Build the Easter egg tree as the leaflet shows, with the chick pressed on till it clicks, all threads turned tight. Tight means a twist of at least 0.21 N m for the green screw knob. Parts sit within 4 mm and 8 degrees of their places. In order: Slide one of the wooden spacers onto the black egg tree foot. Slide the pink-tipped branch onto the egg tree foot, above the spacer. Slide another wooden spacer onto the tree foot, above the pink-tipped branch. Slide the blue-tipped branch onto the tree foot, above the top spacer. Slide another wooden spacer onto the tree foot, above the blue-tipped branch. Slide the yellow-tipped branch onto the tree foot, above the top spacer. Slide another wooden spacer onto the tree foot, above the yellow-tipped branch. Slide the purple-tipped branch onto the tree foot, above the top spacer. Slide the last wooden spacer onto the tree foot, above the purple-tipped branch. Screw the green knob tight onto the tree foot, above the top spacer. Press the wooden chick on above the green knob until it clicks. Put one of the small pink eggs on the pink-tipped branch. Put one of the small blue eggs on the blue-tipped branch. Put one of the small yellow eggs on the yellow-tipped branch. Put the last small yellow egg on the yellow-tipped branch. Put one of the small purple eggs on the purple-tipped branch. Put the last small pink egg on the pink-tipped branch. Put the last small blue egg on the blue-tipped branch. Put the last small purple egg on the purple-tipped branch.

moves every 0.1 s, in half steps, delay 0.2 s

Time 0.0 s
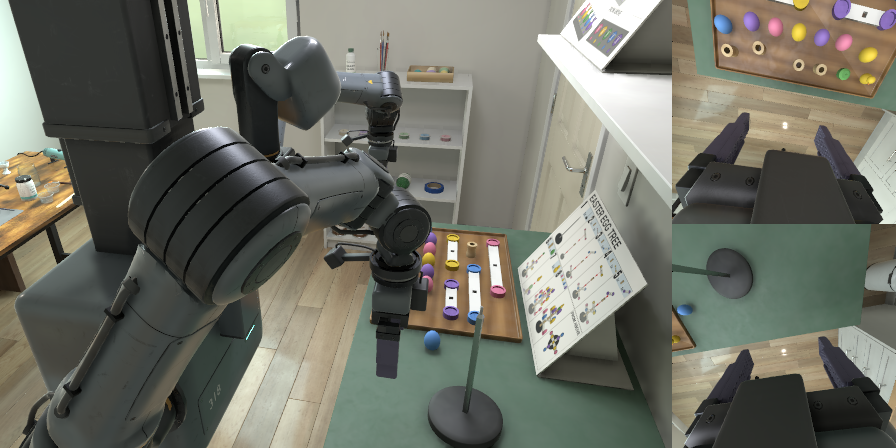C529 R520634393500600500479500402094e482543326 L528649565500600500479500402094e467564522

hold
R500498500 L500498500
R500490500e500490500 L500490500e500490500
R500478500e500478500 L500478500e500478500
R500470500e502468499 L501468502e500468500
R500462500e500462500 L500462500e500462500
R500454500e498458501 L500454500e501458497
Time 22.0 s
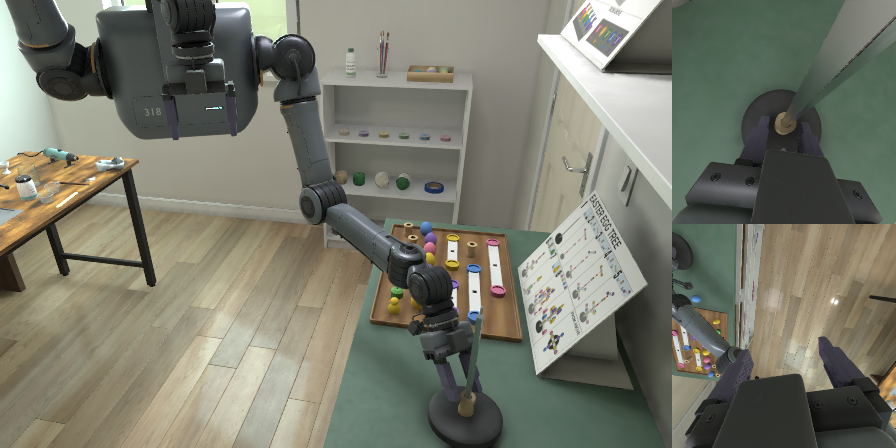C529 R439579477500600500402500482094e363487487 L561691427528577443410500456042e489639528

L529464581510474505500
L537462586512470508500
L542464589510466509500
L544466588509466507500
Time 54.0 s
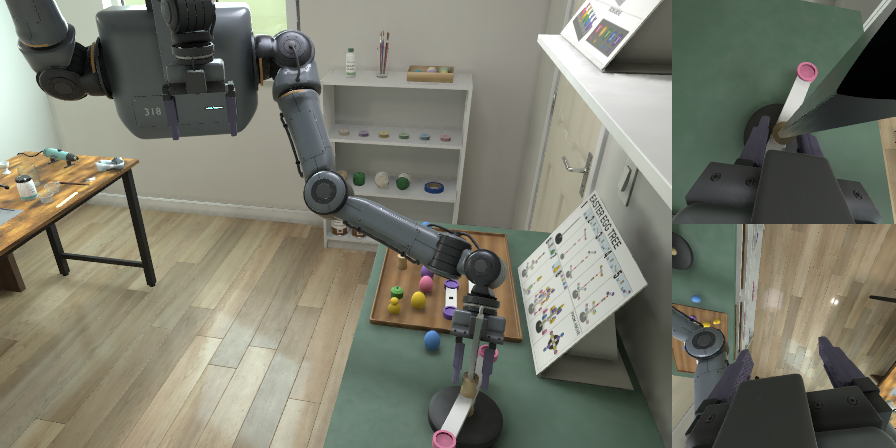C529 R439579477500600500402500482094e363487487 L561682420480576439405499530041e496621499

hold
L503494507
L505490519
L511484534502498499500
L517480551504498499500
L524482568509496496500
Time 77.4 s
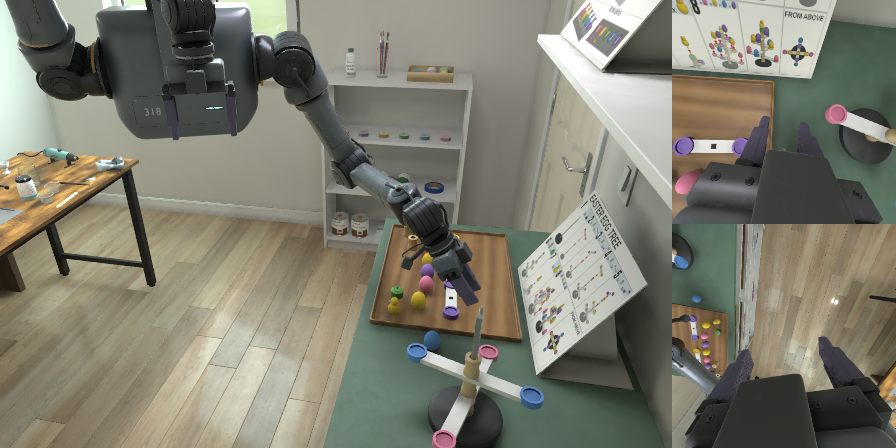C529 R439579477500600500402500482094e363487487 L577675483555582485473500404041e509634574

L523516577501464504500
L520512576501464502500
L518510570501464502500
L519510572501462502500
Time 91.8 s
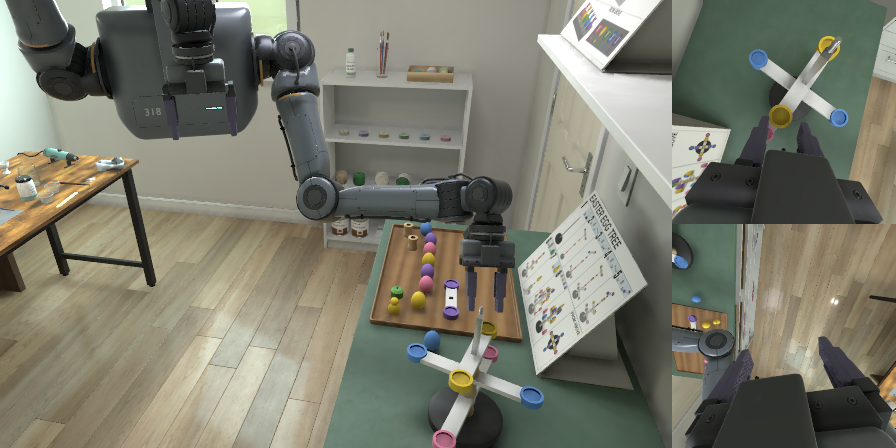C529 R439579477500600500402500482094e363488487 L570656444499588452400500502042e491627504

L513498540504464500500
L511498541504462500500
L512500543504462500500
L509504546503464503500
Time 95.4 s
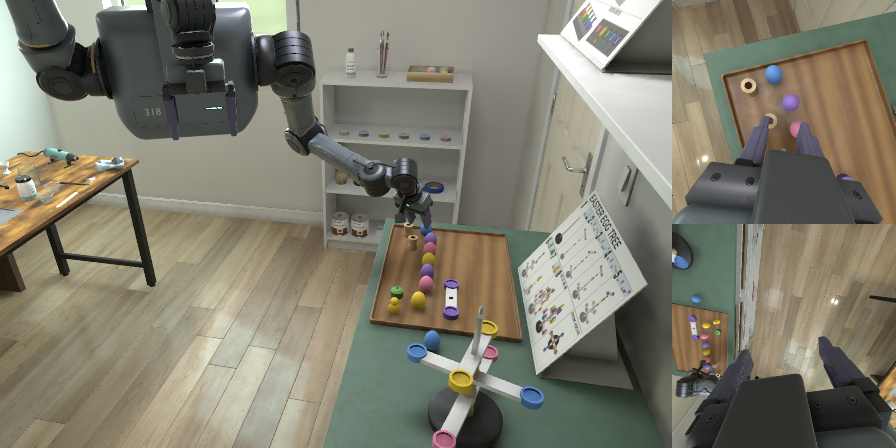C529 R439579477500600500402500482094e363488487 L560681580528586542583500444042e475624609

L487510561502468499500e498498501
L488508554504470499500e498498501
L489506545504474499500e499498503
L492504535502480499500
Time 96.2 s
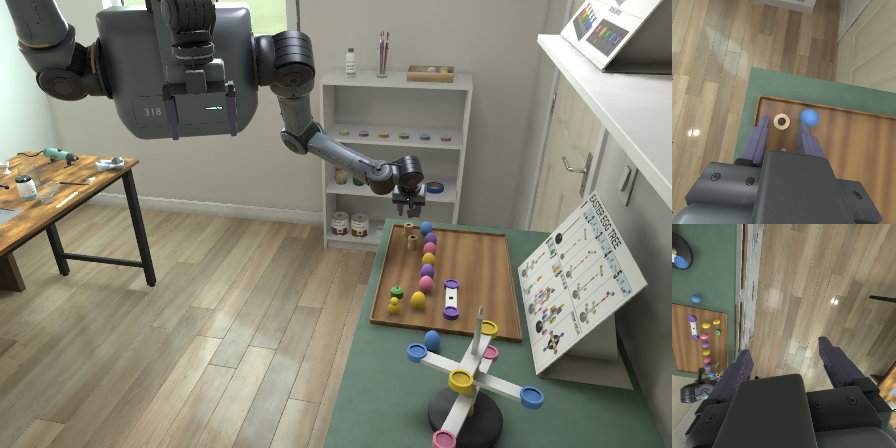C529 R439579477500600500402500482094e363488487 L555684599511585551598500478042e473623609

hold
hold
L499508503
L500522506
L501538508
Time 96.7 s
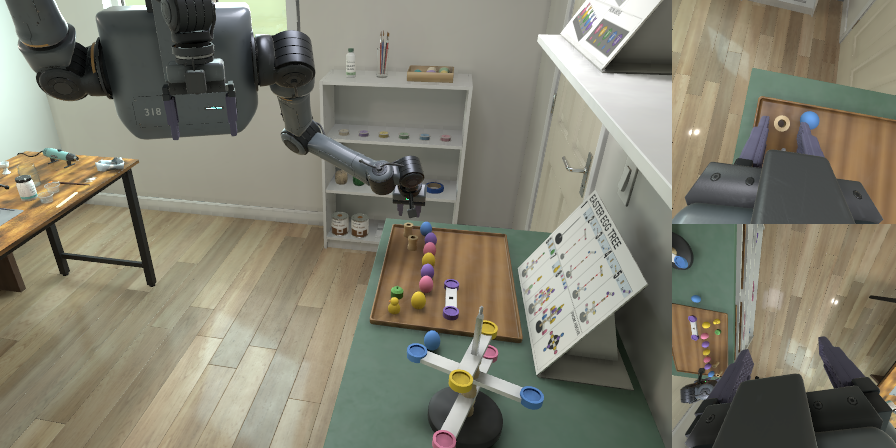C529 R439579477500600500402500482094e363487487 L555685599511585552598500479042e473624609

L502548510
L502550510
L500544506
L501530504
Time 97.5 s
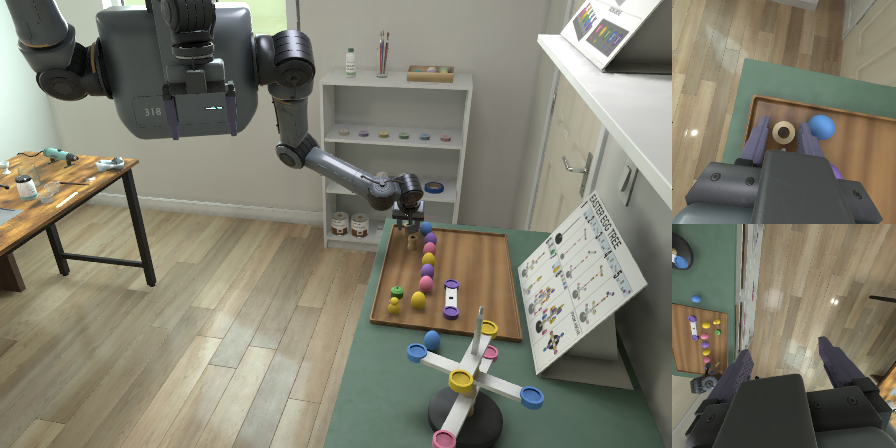C529 R439579477500600500402500482094e363487487 L556699603511585552598501479042e470631599

L500500500499500498472
hold
L500502500
hold
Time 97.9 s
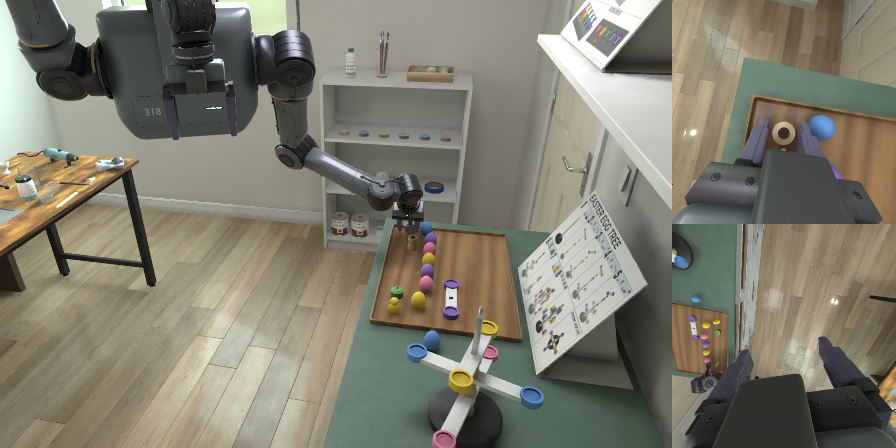C529 R439579477500600500402500482094e363487487 L556699602511585551598500479041e469631599

hold
hold
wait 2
L500490500
L499478498
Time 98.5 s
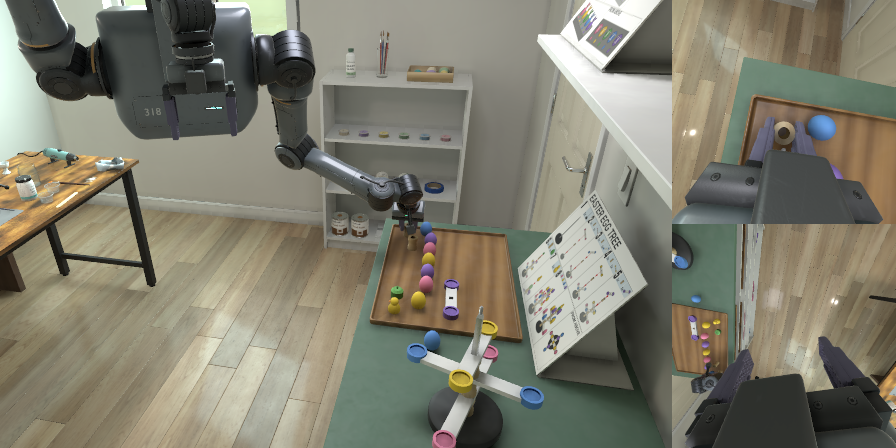C529 R439579477500600500402500482094e363487487 L556700603511585551598500479027e469631599

L500460496
L502448489501504502500
L506446470501512502500
L508452448500518500500
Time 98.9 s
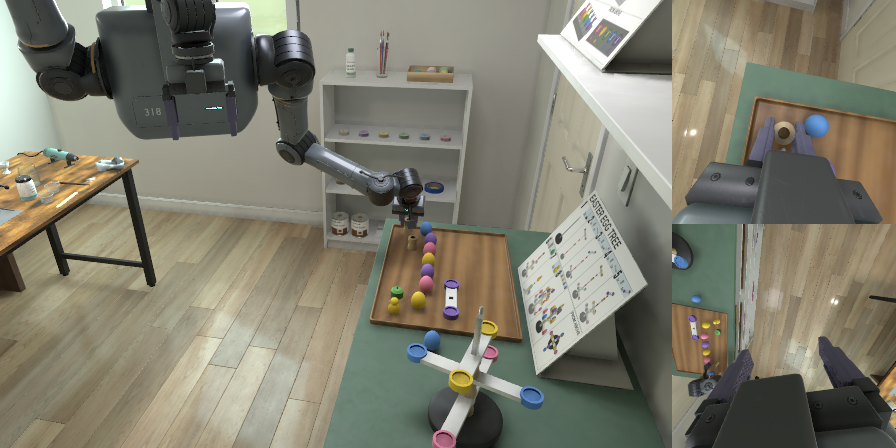C529 R439579477500600500402500482094e363487487 L556691601512585551597500477027e471627604

L509460424500524500500
L512464408500530500500
L514466401500532500500
L513468399500532500500
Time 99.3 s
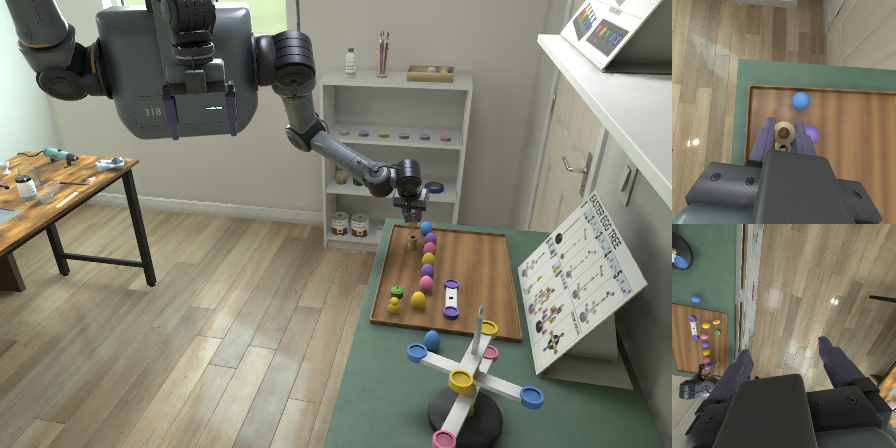C529 R439579477500600500402500482094e363488487 L558682585522585549592500460027e480620612

L514468396498534501500
L514468396498534501500
L512470397500534500500
L512470397500534500500
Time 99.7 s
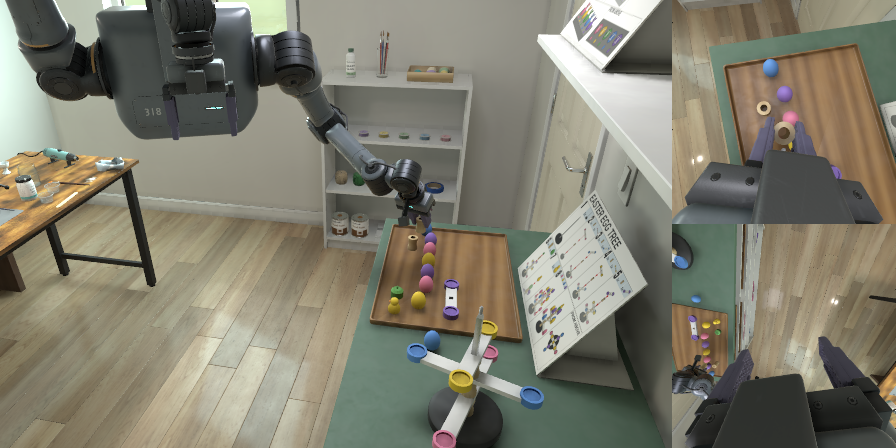C529 R439579477500600500402500482094e363487487 L561675563533585542578500438027e496617612

L512470397499534503500
L511472395499536503500
L510474396500536500500
L510474396499536498500
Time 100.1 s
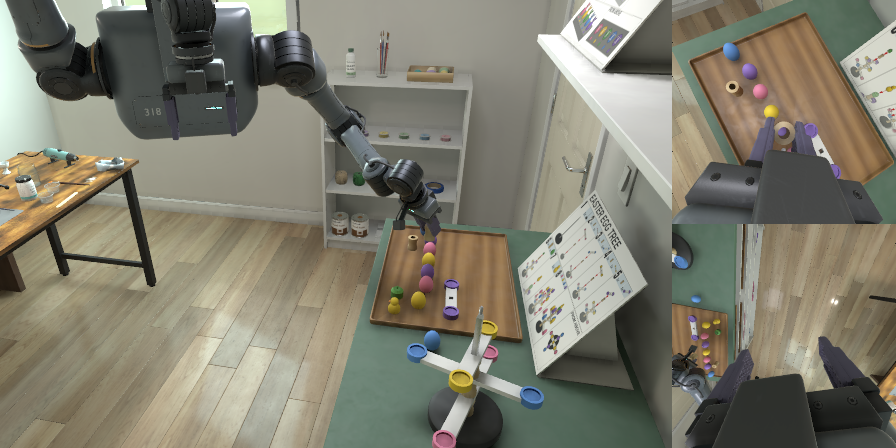C529 R439579477500600500402500482094e363487487 L563668540542585532559500419027e508618604

L509472394498536501500
L507472395498536501500
L508470397500534500500
L508468397500534500500
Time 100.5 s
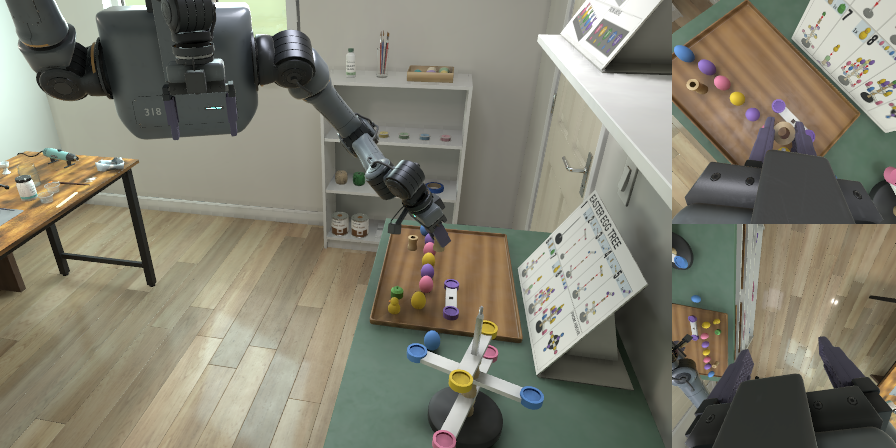C529 R439579477500600500402500482094e363487487 L565662516550585518535500406027e516622592

L506466397498536501500
L504464398498534501500
L504464398500534500500
L506460397500534500500
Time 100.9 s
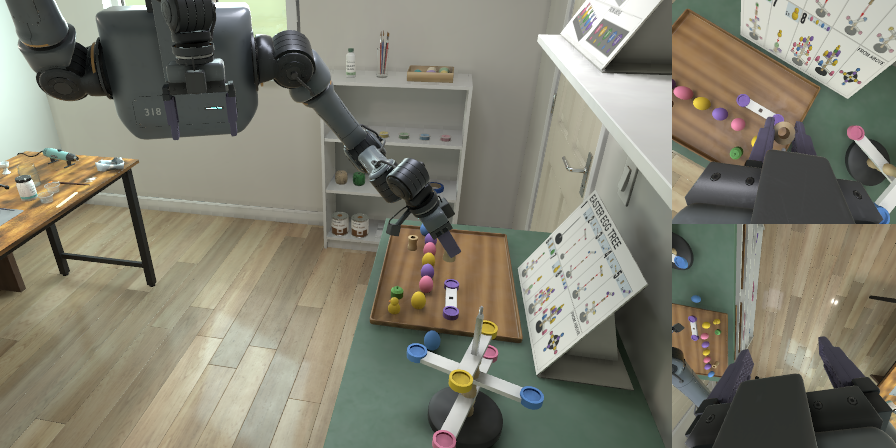C529 R439579477500600500402500482094e363487487 L566654493552585505509500400027e519628576

L503462401500532500500
L500460399497530499500
L498460400498528501500
L497460401500526500500
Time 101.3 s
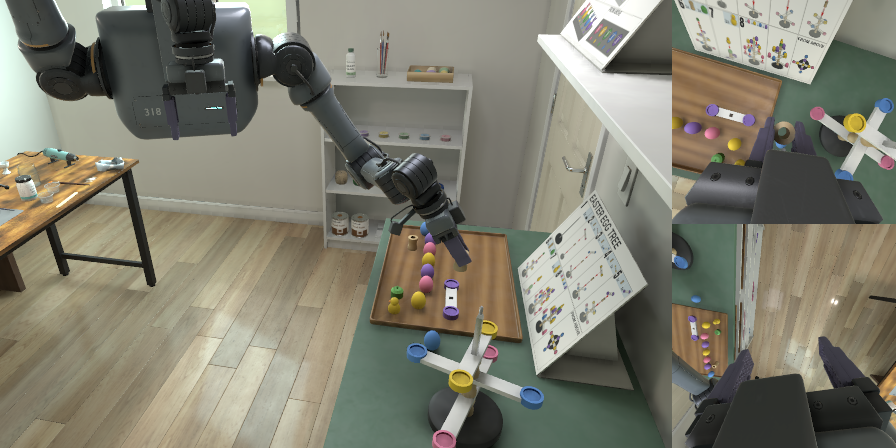C529 R439579477500600500402500482094e363487487 L567646470552585492484500401027e520631557

L492460400500526500500
L491460403500524500500
L491460403498522501500
L491460403497522499500
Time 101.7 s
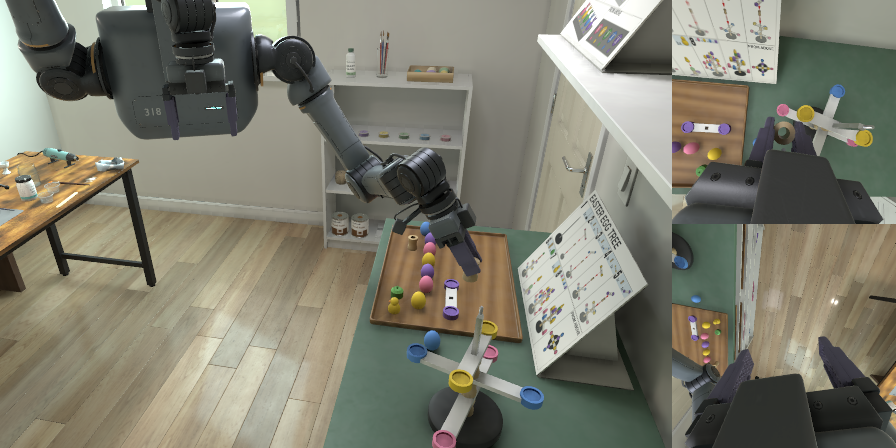C529 R439579477500600500402500482094e363487487 L565637448549585482465501406027e519630537

L490464407499520498500
L490472418500518500500
L492482434498514501500
L495490453498510501500
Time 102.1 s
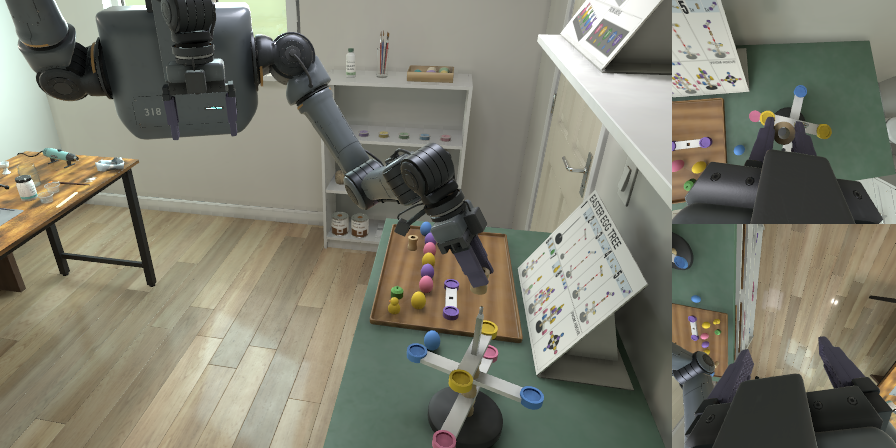C529 R439579477500600500402500482094e363487487 L564630430547585476453501412027e518626523

L496498474500506500500
L499502487
hold
hold
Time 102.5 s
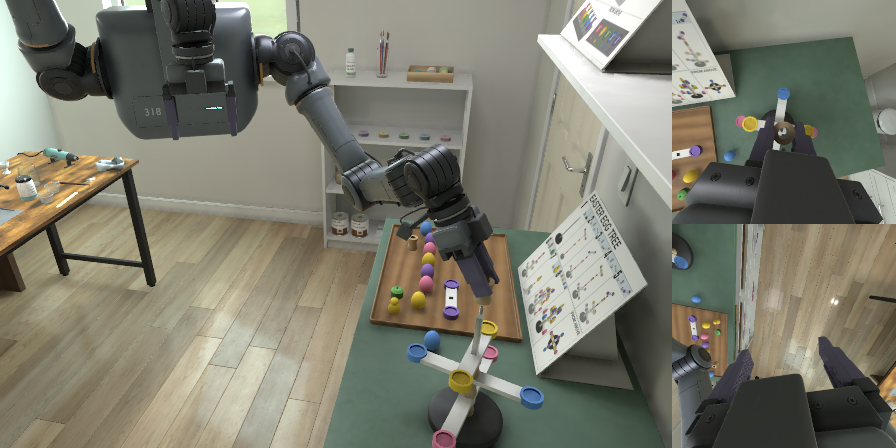C529 R439579477500600500402500482094e363487487 L563628421545585472447500415027e516622514

hold
L498504501
L500508500
L501514502
L501520502
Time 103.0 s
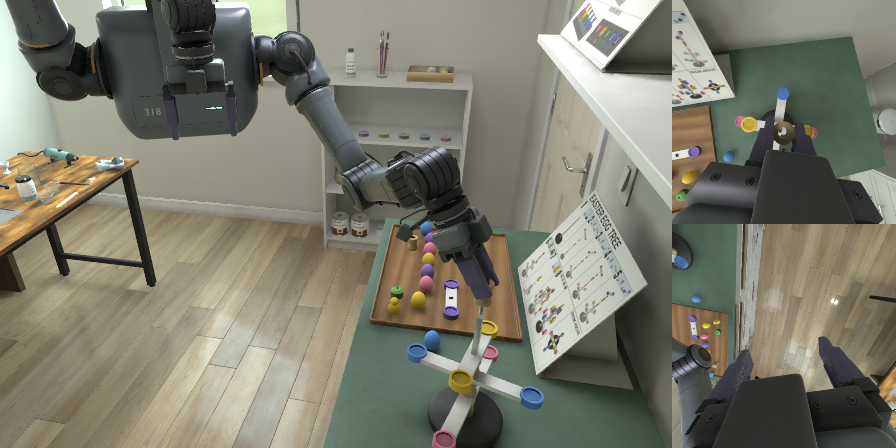C529 R439579477500600500402500482094e363487487 L563629421545585472447500415027e516622514

L499526503
L499530503
L498524501
L500518500
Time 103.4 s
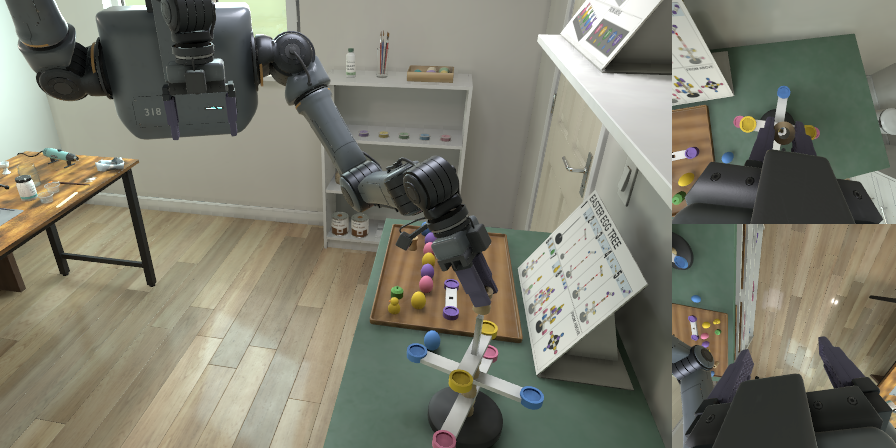C529 R439579477500600500402500482094e363487487 L563635421545585472447500415027e515624516

L500520500
L500530500
L499554498
L501574497
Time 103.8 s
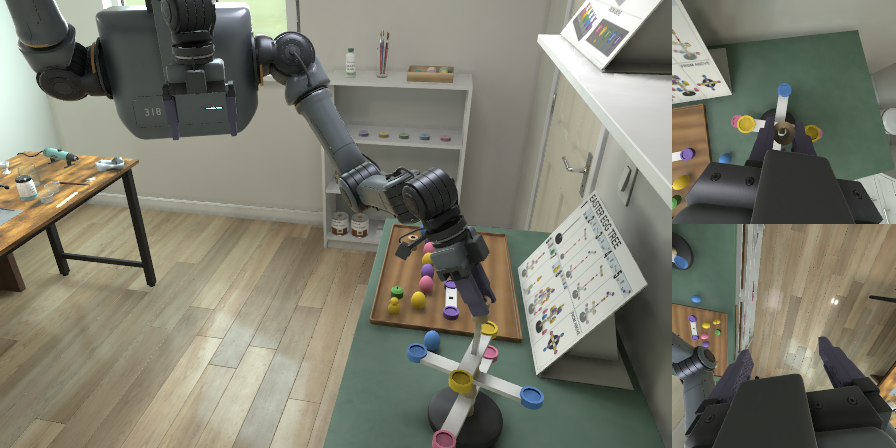C529 R439579477500600500402500482094e363487487 L563640421545585472447500415027e515625518

L500572500
L500560500
L500536500
L500518500500500500514
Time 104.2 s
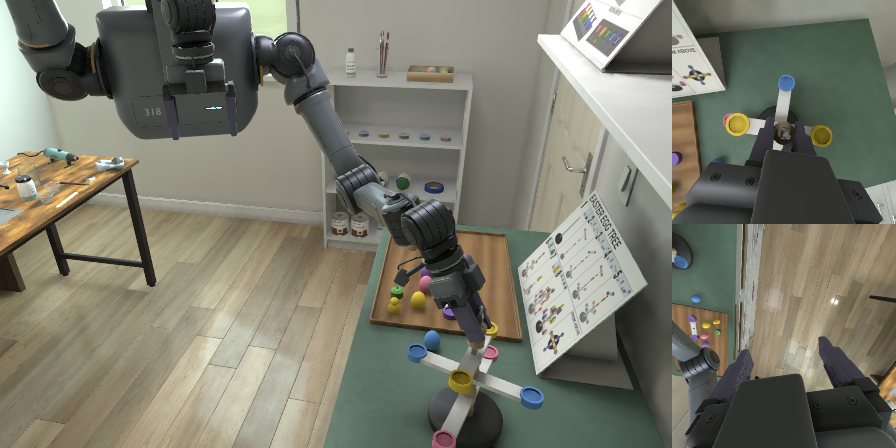C529 R439579477500600500402500482094e363487487 L563655421545585472447500415027e512628521

L500508500
hold
hold
hold
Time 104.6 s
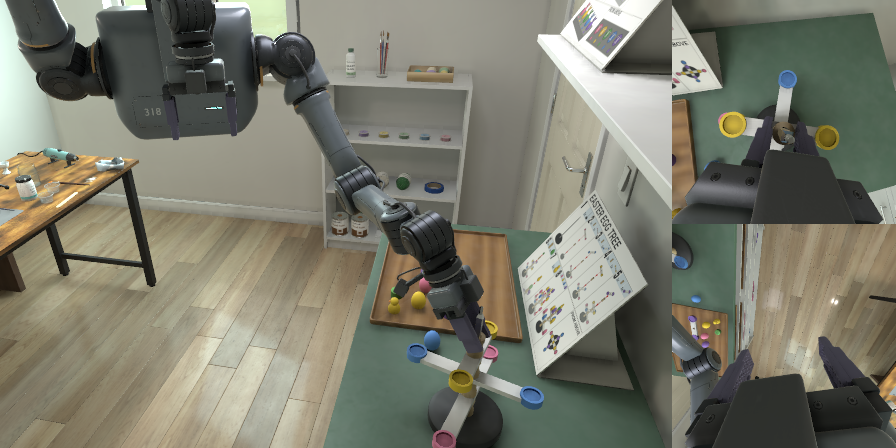C529 R439579477500600500402500482094e363487487 L563657421545585472447500415042e512628521

hold
L494494502
L488488509
L480482520
L475478531501496502500
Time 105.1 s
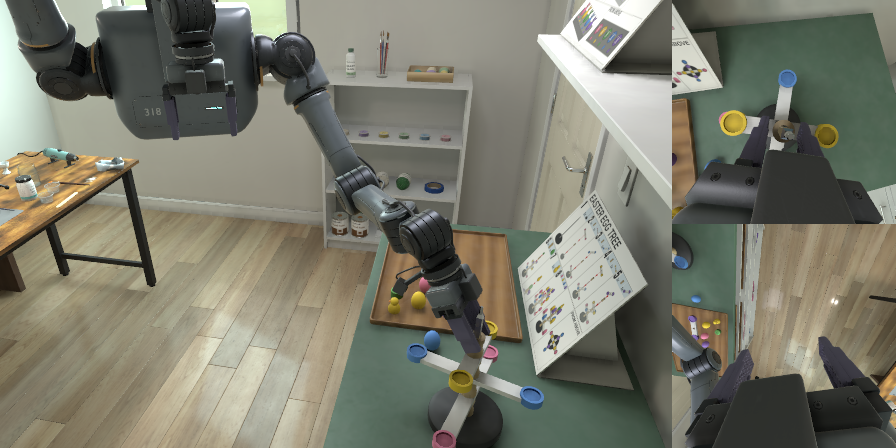C529 R439579477500600500402500482094e363487487 L561656422545585472447500415041e512629522

L484486547501488504500
L497498559502482506500
L512514572505476507500
L523524577505470509500
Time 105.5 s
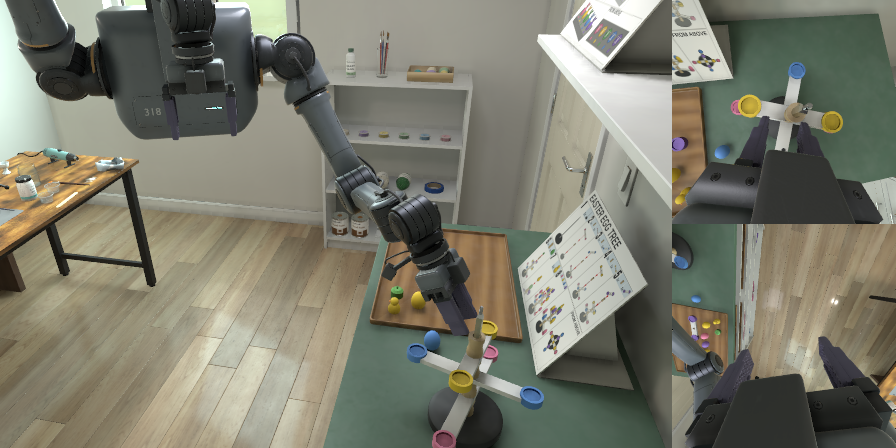C529 R439579477500600500402500482094e363488487 L558653432545586476454500411041e513631529

L528528575504466509500
L529530570504466509500
L527530565504466509500
L525530559501464508500
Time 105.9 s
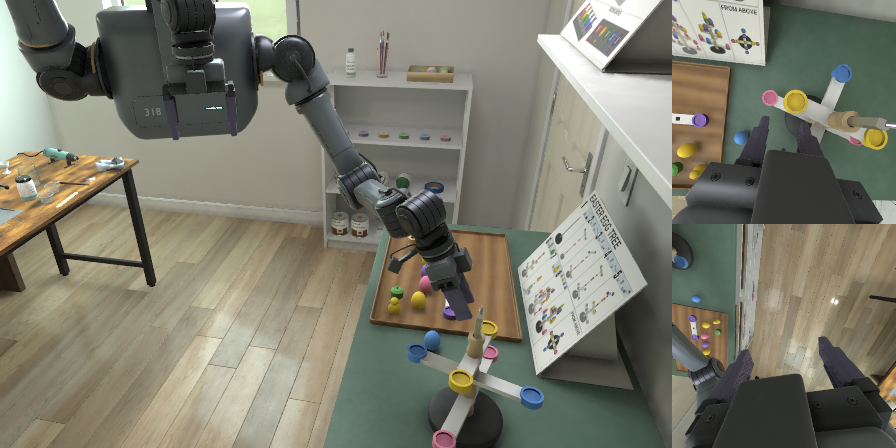C529 R439579477500600500402500482094e363488487 L564659448543590490477500403041e514633537

L522530558500464506500
L519530557500466506500
L517530556500466506500
L512530555500464506500
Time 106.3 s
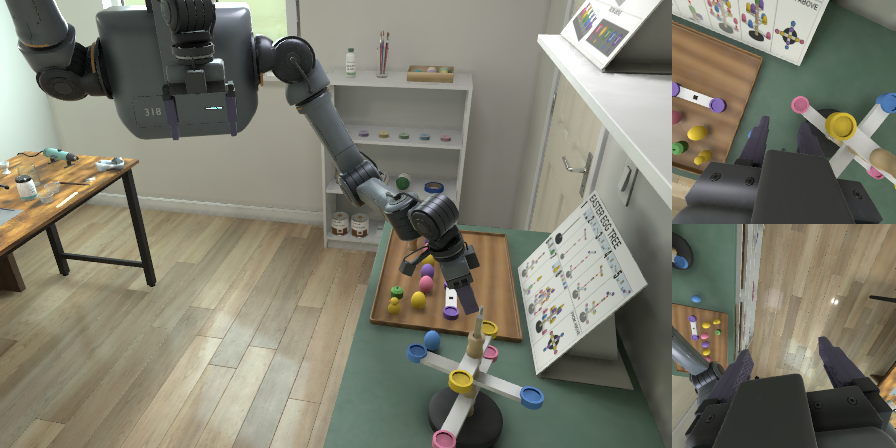C529 R439579477500600500402500482094e363488487 L569666461539592501504499400041e515633542

L511530556500464504500
L509530557500466504500
L506532555500466504500
L505532554500464504500
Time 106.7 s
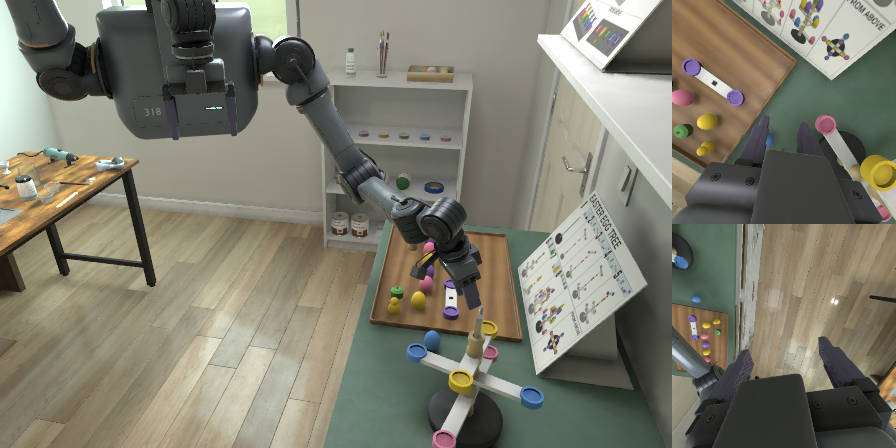C529 R439579477500600500402500482094e363488487 L571672474533594510531500405041e515634547

L504530554500464504500
L504528554497464503500
L504524550497464503500
L503522548499466503500
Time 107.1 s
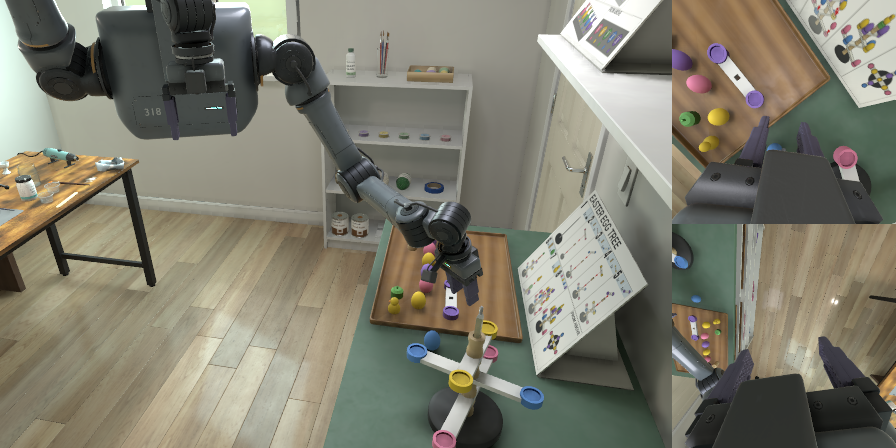C529 R439579477500600500402500482094e363487487 L572678485527595517553500415041e514635551

L502520544501466502500
L500518545499464503500
L499516543498464501500
L499514541500466500500
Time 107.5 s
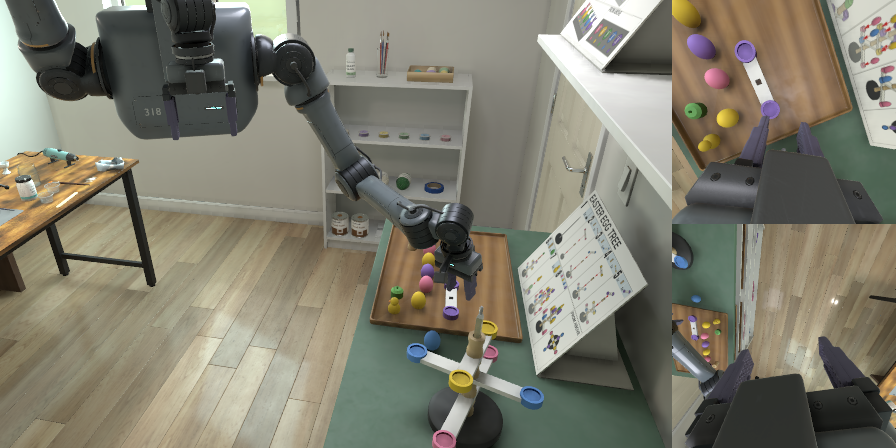C529 R439579477500600500402500482094e363488487 L573684496519596522576500435041e512635555

L500514540500466500500
L500512540498466501500
L497512537498468501500
L499512532500470500500
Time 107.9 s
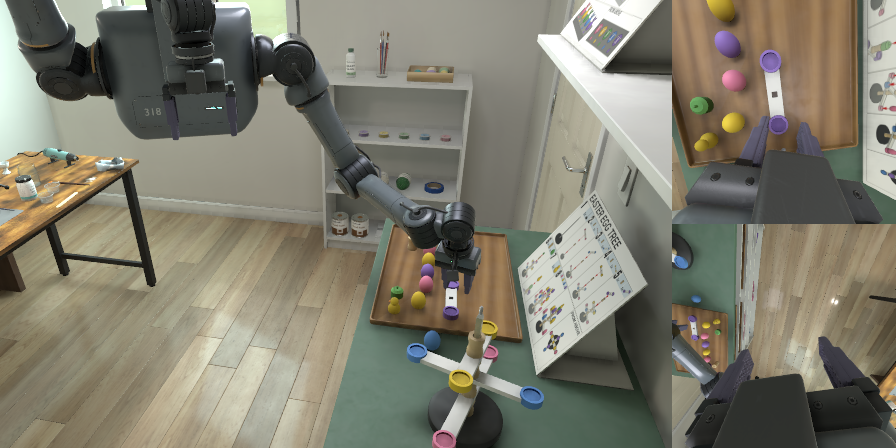C529 R439579477500600500402500482094e363487487 L573686505513596525589500455041e512635558

L500510528500476500500
L500506522500482500500
L499504515500488500500
L501502508500494500500
